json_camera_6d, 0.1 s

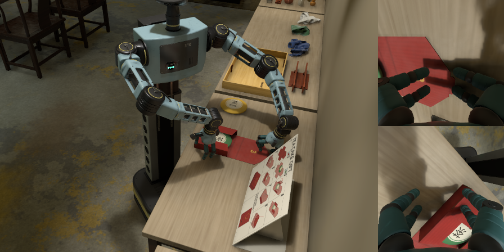R 71 109 1641, -16 66 73, -36 -73 58, 78, tips 19 -47 131, 19 47 131, -19 48 131, -19 -47 131. L 376 129 1690, -33 65 68, 87 50 -5, 36, tips 19 26 111, 19 -26 110, -19 -26 111, -19 27 111. Base. Camera 1157, 2 -78 -63
{"right": {"position": [0.071, 0.109, 1.641], "rotation": [-0.917, 0.171, -0.359, -0.363, -0.732, 0.576], "gripper": 0.078, "thumb": [0.019, -0.047, 0.131], "index": [0.019, 0.047, 0.131], "middle": [-0.019, 0.048, 0.131], "ring": [-0.019, -0.047, 0.131]}, "left": {"position": [0.376, 0.129, 1.690], "rotation": [0.372, -0.573, 0.730, 0.866, 0.497, -0.052], "gripper": 0.036, "thumb": [0.019, 0.026, 0.111], "index": [0.019, -0.026, 0.110], "middle": [-0.019, -0.026, 0.111], "ring": [-0.019, 0.027, 0.111]}, "base": [0.000, 0.000, 0.000]}

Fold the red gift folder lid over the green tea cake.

{"right": {"position": [0.071, 0.114, 1.644], "rotation": [-0.920, 0.156, -0.360, -0.356, -0.718, 0.599], "gripper": 0.077, "thumb": [0.019, -0.047, 0.131], "index": [0.019, 0.047, 0.131], "middle": [-0.019, 0.030, 0.132], "ring": [-0.019, -0.047, 0.131]}, "left": {"position": [0.371, 0.125, 1.690], "rotation": [0.375, -0.574, 0.728, 0.863, 0.502, -0.048], "gripper": 0.037, "thumb": [0.019, 0.027, 0.111], "index": [0.019, -0.026, 0.110], "middle": [-0.019, -0.027, 0.111], "ring": [-0.019, 0.026, 0.110]}, "base": [0.000, 0.000, 0.000]}
